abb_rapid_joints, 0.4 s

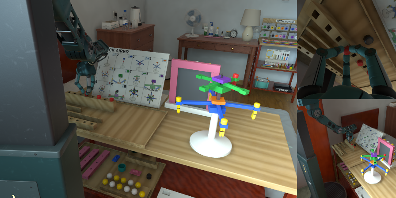R joints 4 36 49 43 -92 86, 554 47 869, -6 6 -100, 0 -100 -6, 15, tips 0 -15 151, 14 8 151, -13 8 151. Torso joints 771. Base. Camera -529 -294 1340, 91 1 -42, 3 -100 3
MoveAbsJ [4.5,36.4,48.8,43.1,-92.2,85.6], vmax, fine, tool0;
g_MoveTo 14.6;
Set_thumb [0.0,-15.3,151.3];
Set_index [14.0,8.1,151.1];
Set_middle [-13.3,7.7,151.2];
Set_torso [770.7];
Set_base [0.0,0.0,0.0];

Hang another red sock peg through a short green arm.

MoveAbsJ [5.5,34.2,66.8,44.8,-103.5,96.8], vmax, fine, tool0;
g_MoveTo 0.5;
Set_thumb [0.0,-3.6,145.3];
Set_index [-1.2,-0.5,142.4];
Set_middle [2.2,-1.5,141.7];
